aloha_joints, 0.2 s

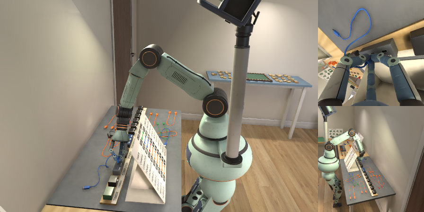R joints 8 48 108 58 38 92, 461 61 68, 2 51 -86, -88 -39 -26, 6, tips 0 -12 146, 9 4 145, -10 6 146. Torso joints 313. Base. Camera 191 1072 843, 6 -91 -41, -100 -8 4
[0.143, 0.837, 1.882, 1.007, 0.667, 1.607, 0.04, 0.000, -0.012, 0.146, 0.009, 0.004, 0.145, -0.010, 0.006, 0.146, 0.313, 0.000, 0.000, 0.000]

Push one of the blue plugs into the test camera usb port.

[0.140, 0.840, 1.883, 1.013, 0.664, 1.603, 0.00, -0.001, -0.008, 0.144, 0.009, 0.004, 0.145, -0.006, 0.001, 0.143, 0.313, 0.000, 0.000, 0.000]
